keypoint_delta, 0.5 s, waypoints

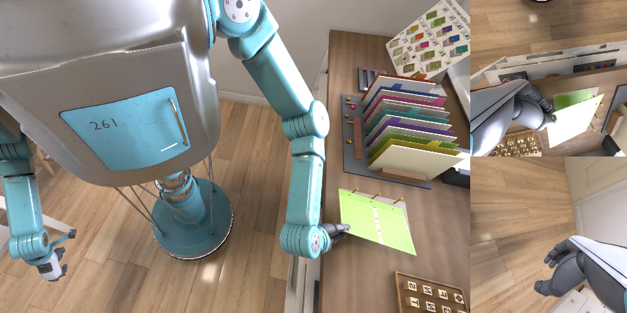R -614 845 116, -37 84 40, 9 46 -88, 40, tips 15 19 125, 21 74 125, 4 75 126. L 306 623 167, 93 15 33, 10 -98 16, 0, tips 13 -41 124, 19 -52 125, 4 -53 125. Base. Camera 1464, 0 84 55, 100 0 0

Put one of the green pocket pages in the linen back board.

R500500500499498504500502497t500499500i500500501m500500500 L543506523498480509502479506t501477490i501515493m501507497 B500500500
